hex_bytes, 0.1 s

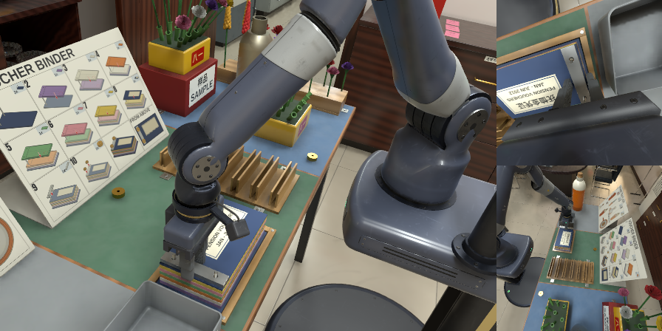R -30 549 474, 1 100 -1, -39 0 -92, 31. Base. Camera 621, 7 58 81, 99 -11 0

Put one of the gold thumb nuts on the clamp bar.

7FE7FB7AF800800800AC8800800800
